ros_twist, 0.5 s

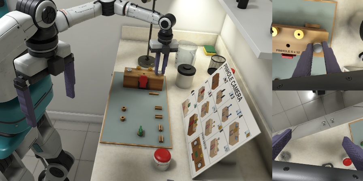R 312 -195 332, 0 0 -100, 29 96 0, 128. L 532 430 109, 0 0 -100, 91 41 0, 24. Base. Camera 612 -649 789, -14 79 -60, 97 23 8

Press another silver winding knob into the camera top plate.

right_twist: {linear: {x: 0.000, y: 0.000, z: 0.000}, angular: {x: 0.00, y: 0.00, z: 0.00}}
right_gripper: {position: 0.128}
left_twist: {linear: {x: 0.000, y: 0.000, z: -0.009}, angular: {x: 0.00, y: 0.00, z: 0.12}}
left_gripper: {position: 0.000}
cmd_vel: {linear: {x: 0.000, y: 0.000}, angular: {z: 0.000}}
